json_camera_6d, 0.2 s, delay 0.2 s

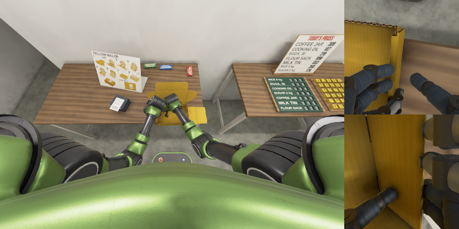R -116 -35 947, -72 19 67, -69 -21 -69, 14, tips 0 -15 145, 12 15 147, -12 16 146. L -134 8 886, 11 31 95, -99 8 9, 21, tips 0 20 146, 12 -18 145, -12 -19 147. Base. Head 0 66. Camera 910, 0 -41 -91
{"right": {"position": [-0.116, -0.035, 0.947], "rotation": [-0.009, 0.958, -0.288, -0.695, -0.213, -0.687], "gripper": 0.014, "thumb": [0.000, -0.015, 0.145], "index": [0.012, 0.015, 0.147], "middle": [-0.012, 0.016, 0.146]}, "left": {"position": [-0.134, 0.008, 0.886], "rotation": [0.054, 0.948, -0.314, -0.993, 0.084, 0.086], "gripper": 0.021, "thumb": [0.000, 0.020, 0.146], "index": [0.012, -0.018, 0.145], "middle": [-0.012, -0.019, 0.147]}, "base": [0.000, 0.000, 0.000], "head": [0.001, 1.152]}

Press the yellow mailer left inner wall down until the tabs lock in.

{"right": {"position": [-0.116, -0.036, 0.946], "rotation": [-0.009, 0.957, -0.291, -0.690, -0.216, -0.690], "gripper": 0.000, "thumb": [0.000, -0.008, 0.143], "index": [0.012, 0.009, 0.145], "middle": [-0.012, 0.011, 0.144]}, "left": {"position": [-0.135, 0.016, 0.902], "rotation": [0.053, 0.947, -0.315, -0.994, 0.081, 0.077], "gripper": 0.023, "thumb": [0.000, 0.020, 0.146], "index": [0.012, -0.020, 0.148], "middle": [-0.012, -0.019, 0.147]}, "base": [0.000, 0.000, 0.000], "head": [0.000, 1.151]}
